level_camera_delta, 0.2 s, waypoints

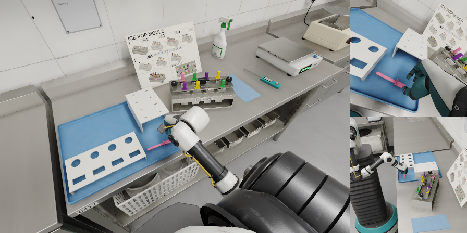R -27 597 416, -16 99 -7, -42 -1 91, 11, tips 15 28 124, 16 65 125, 6 43 74, -10 40 66, -21 39 59. Base. Head -37 49. Camera 1557, 0 75 66, 100 0 0

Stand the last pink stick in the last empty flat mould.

R500500500500500500506t500496501i499504501m500500500r500500501l500500500 B500500500
